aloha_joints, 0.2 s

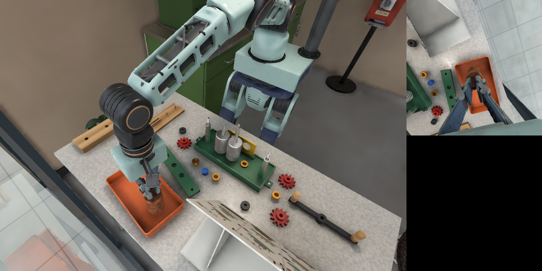R joints -10 65 -21 48 20 70 93, 709 17 147, 1 0 -100, 98 -18 1, 11. Torso joints 437. Base. Camera 857 280 671, -55 -38 -75, -60 80 2
[-0.171, 1.129, -0.372, 0.838, 0.358, 1.215, 1.628, 0.08, 0.437, 0.000, 0.000, 0.000]

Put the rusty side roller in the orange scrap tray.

[-0.172, 1.129, -0.370, 0.866, 0.359, 1.187, 1.620, 0.00, 0.438, 0.000, 0.000, 0.000]
